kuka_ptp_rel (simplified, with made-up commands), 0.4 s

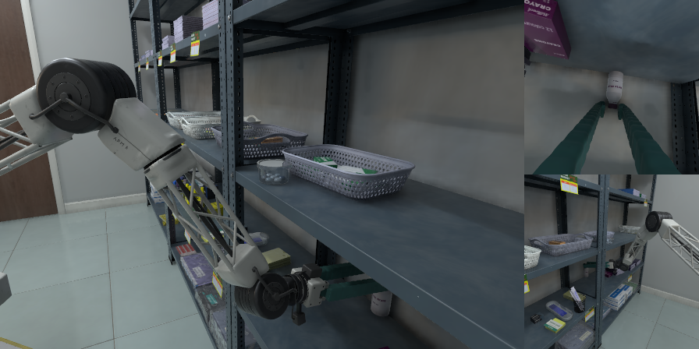R joints -13 59 87 -48 -53 25, 1249 519 133, 63 75 -21, -77 64 0, 42. Torso joints 192. Camera 1171 -335 644, -30 91 -27, 95 32 1

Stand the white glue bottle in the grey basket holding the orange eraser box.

PTP_REL {A1 -0.05, A2 -0.03, A3 -0.04, A4 0.02, A5 0.09, A6 0.04}
GRIP(0.0)
